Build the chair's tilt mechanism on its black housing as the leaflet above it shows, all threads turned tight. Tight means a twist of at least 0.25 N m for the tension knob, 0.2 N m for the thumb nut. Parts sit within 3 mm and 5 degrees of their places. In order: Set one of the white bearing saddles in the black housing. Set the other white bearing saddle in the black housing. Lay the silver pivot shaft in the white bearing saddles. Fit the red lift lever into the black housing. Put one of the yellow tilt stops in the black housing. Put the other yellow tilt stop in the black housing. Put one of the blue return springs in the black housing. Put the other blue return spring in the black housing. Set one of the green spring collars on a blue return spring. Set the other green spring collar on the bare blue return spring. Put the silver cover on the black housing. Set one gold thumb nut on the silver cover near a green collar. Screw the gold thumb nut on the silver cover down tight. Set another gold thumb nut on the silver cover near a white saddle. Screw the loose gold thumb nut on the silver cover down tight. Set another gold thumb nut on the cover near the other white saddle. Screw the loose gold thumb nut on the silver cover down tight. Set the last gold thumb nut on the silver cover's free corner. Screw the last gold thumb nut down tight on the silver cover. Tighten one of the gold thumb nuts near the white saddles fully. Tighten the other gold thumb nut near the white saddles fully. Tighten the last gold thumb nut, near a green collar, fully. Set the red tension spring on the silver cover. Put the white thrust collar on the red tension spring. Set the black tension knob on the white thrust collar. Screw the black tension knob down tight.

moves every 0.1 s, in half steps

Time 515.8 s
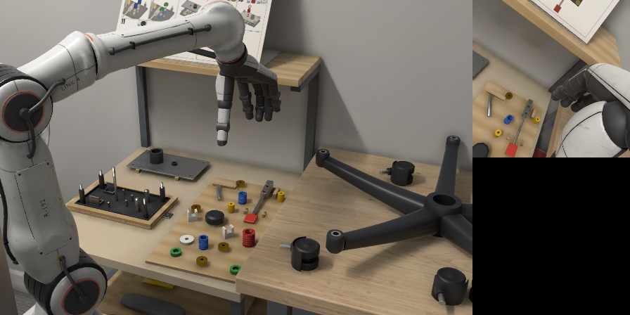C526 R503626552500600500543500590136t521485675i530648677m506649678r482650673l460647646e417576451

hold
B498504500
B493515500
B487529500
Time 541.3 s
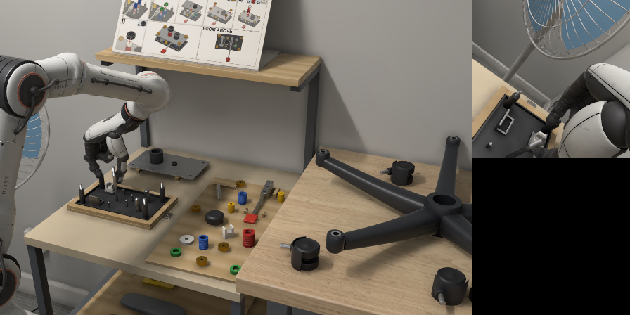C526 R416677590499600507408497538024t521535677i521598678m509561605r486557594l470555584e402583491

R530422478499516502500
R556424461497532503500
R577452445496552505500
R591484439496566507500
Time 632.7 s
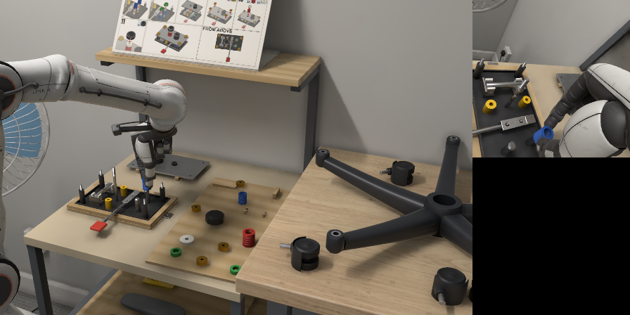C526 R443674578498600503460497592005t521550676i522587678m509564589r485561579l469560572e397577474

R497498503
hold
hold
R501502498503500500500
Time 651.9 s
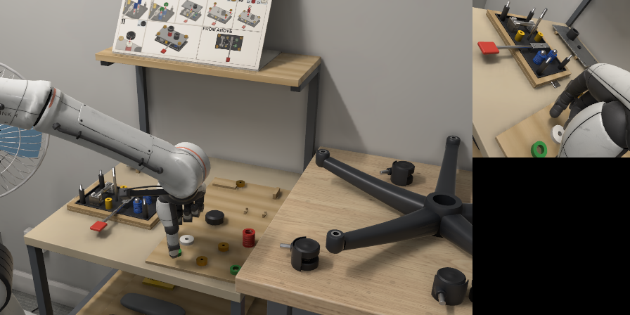C526 R467685523499600506483494598043t521521675i522609672m509562605r486557594l470556585e391575461

R519532469496498499500t501508485i502490484
R506520487t500503492i501497491
Rt502505491i501498498
Rt502507492i500501501r500500499
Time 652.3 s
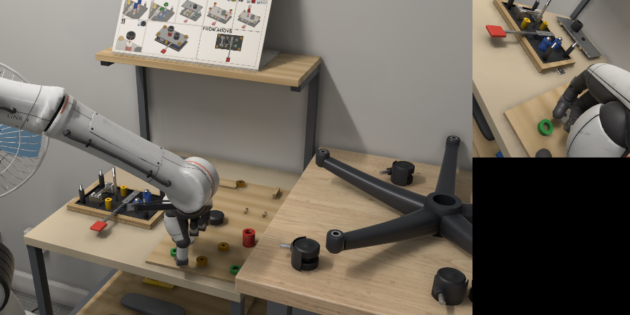C526 R469690519499600504482495598030t523530660i523600657m509562605r486557594l470556585e394576462

Rt501509494i500498501m500500497r500501497l501500498
Rt500501499i500496500m499500500r500501500l501500500
Rt500500501i500497499m500500501r500500501l500500501
Rt501500500i500498499
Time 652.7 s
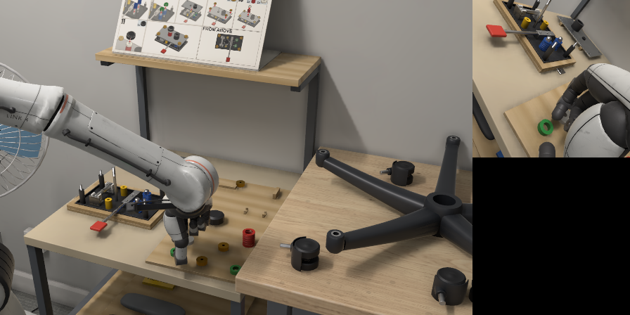C526 R469690519499600504482496598023t524535655i524597657m509562605r486557594l470556584e394576462

R499500507t500501500
R497502513
R495510514
R495518514498500499500
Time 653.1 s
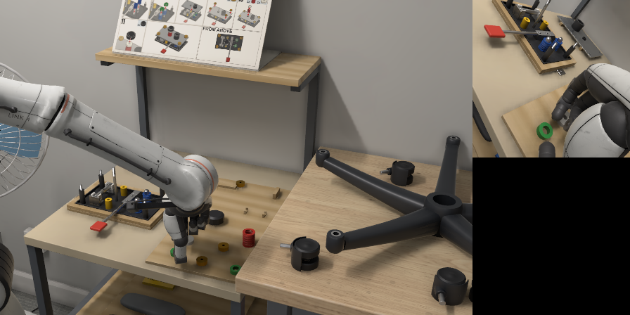C526 R469691521499600504482496598022t524536655i524597657m509562605r486557594l469556585e395576462

R498520509
R499514504
R500506500
hold
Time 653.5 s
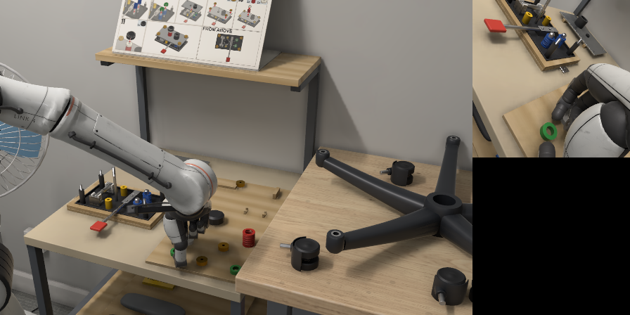C526 R469694522500600503482497598022t524536655i524597657m509562605r486557594l469556585e396576463

hold
Rt500503500i500497500
Rt501505500i501495500
Ri501495500
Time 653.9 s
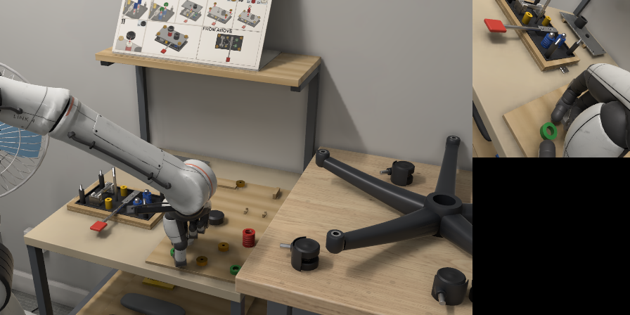C526 R469694522500600503482497598016t524540655i524593657m509562605r486557594l469556585e396576463

Ri501495500
Rt500502500i500495500
Rt500502500i500495500
Rt500503500i501495500
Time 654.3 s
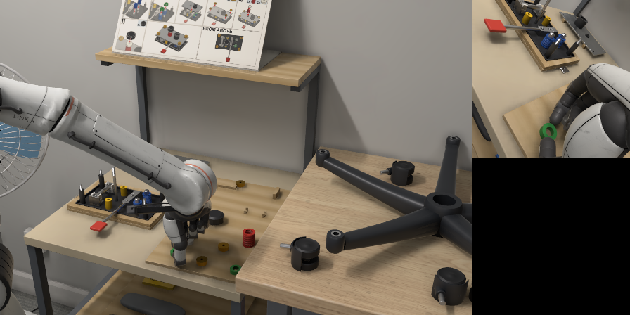C526 R469694522500600503482497598010t525543655i525587657m509562605r486557594l469556585e396576463

Rt500503500i501495500
Rt500499500i500499500
Rt500501498i500498498m500500499r500500499l501500499
Rt500503498i500497498m500499495r500500496l501500496
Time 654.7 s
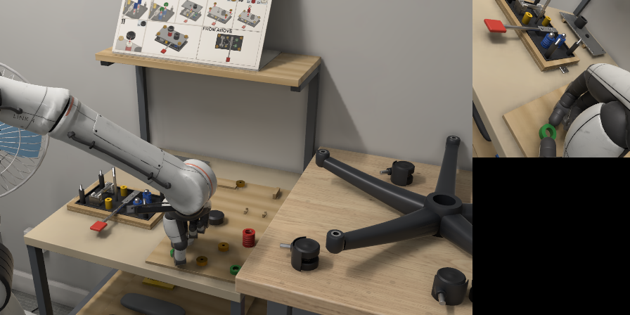C526 R469694522500600503482497598009t525543654i525585656m509562605r486557593l470556584e396576463

hold
Rt500504499i500497499m500500495r500500496l501501496
Rm500500495r500500496l501501496
Ri501497499r500500496
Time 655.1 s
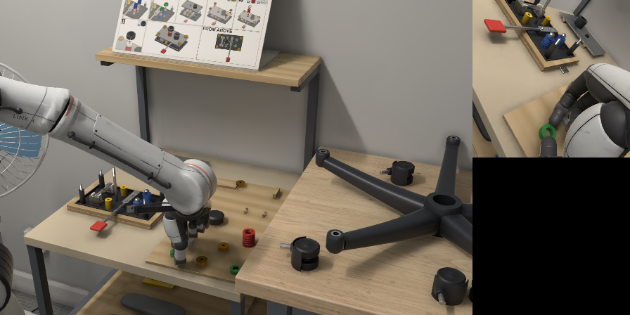C526 R469694522500600503482497598007t524544654i525584656m509561597r486557587l470557579e396576463

Rm500500496r500501496l500501497
R500490500m500501496r500501496l500501497
R499480502
R496470507t501503499i500497499m500501497r499501498l500501498
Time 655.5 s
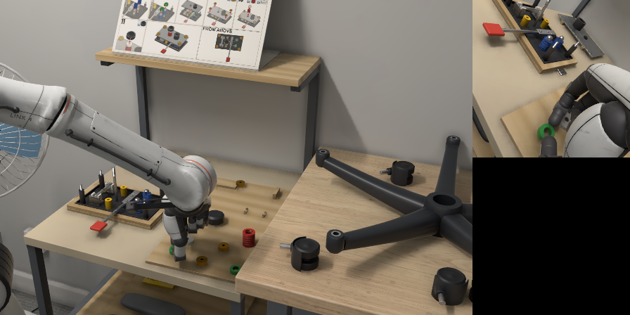C526 R468691523500600503482497598007t524545654i526584656m509562593r487558583l470558575e395576463

R491466519
R478464550t501504499m500501499r499502499
R464464580
R457468598502502501500
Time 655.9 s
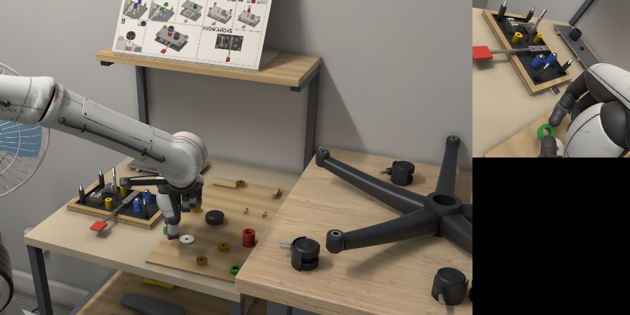C526 R463684535500600502482498598007t525545654i525584656m509563591r486559582l469559574e391575462

R454470604
R453472605503502500500
R453474605
R453474605504502498500
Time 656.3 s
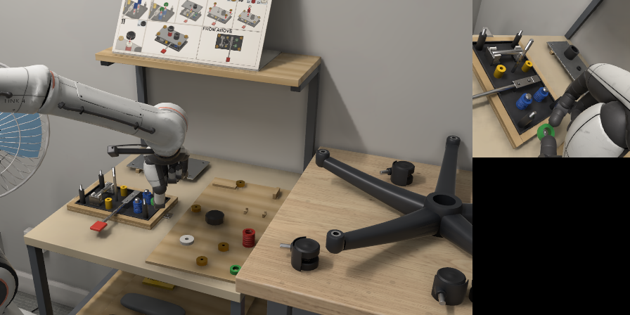C526 R453678558500600502483498599007t525545654i525584656m509563591r486559582l469559574e390575464

R454478604506504500500
R458494596
R464512583
R479524551
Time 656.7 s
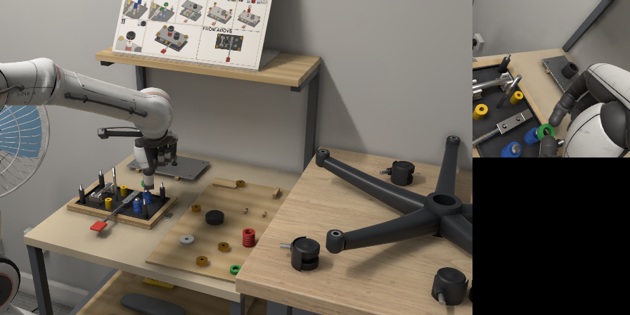C526 R444678578500600503485497599007t525545654i525584656m509563591r486559582l469559574e393576469

R491528519
R497520503
hold
hold
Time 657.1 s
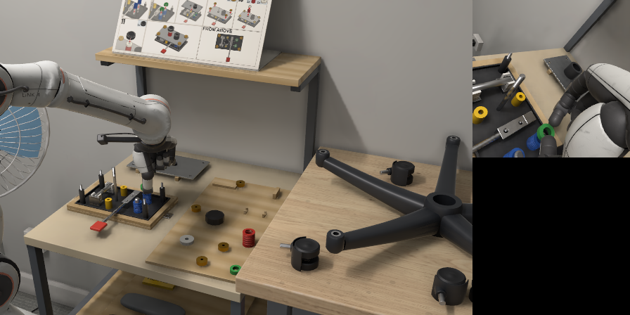C526 R444681579500600504485496599007t525545654i525584656m509563591r486559582l469559574e394576472

hold
R503500500496500499500
R507504501487500499500
R506508502487500499500
